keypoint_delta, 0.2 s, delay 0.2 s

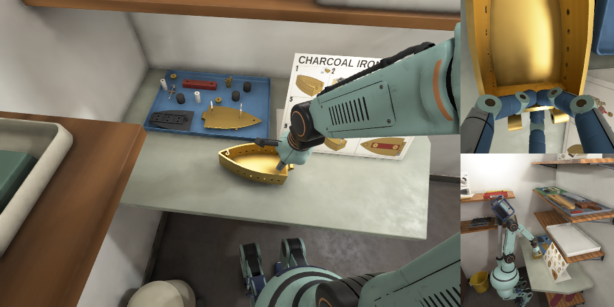R 166 533 299, 2 98 20, 59 -17 79, 2, tips 0 -8 144, 6 2 143, -11 6 146. Base. Head -7 59. Camera 597, 0 86 52, 100 0 0

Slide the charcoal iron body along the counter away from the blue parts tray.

R527499498502499503497500496t500509495i489495493m516490489 B500500500
